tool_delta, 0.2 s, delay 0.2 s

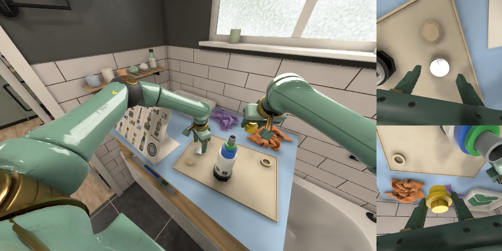R 247 308 385, 6 87 50, -99 1 11, 49. L 59 493 447, 2 100 -1, -42 2 91, 73. Base. Camera 1443, 0 63 78, 100 0 0

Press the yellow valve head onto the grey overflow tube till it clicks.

R526559436500501500490 L500500500
